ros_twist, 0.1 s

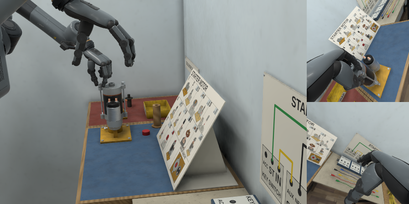R 502 -219 1285, 0 0 -100, 100 0 0, 96, tips 17 -13 122, 29 106 123, 6 107 125, -18 107 121. L 356 423 1062, 1 0 -100, -92 39 -1, 9, tips 17 -28 124, 25 -64 124, 6 -44 75, -13 -40 66. Base. Camera 675 -1080 1461, -7 95 -31, 100 6 -5

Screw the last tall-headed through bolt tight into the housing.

right_twist: {linear: {x: 0.000, y: 0.000, z: 0.000}, angular: {x: 0.00, y: 0.00, z: 0.00}}
right_gripper: {position: 0.096}
right_thumb: {thumb_x: 0.000, thumb_y: 0.000, thumb_z: 0.000}
right_index: {index_x: 0.000, index_y: 0.000, index_z: 0.000}
right_middle: {middle_x: 0.000, middle_y: 0.000, middle_z: 0.000}
right_ring: {ring_x: 0.000, ring_y: 0.000, ring_z: 0.000}
left_twist: {linear: {x: 0.004, y: -0.005, z: 0.005}, angular: {x: 0.00, y: 0.00, z: 0.00}}
left_gripper: {position: 0.006}
left_thumb: {thumb_x: 0.004, thumb_y: -0.043, thumb_z: 0.000}
left_index: {index_x: -0.001, index_y: 0.030, index_z: 0.000}
left_middle: {middle_x: 0.000, middle_y: 0.000, middle_z: 0.000}
left_ring: {ring_x: 0.000, ring_y: 0.000, ring_z: 0.000}
cmd_vel: {linear: {x: 0.000, y: 0.000}, angular: {z: 0.00}}
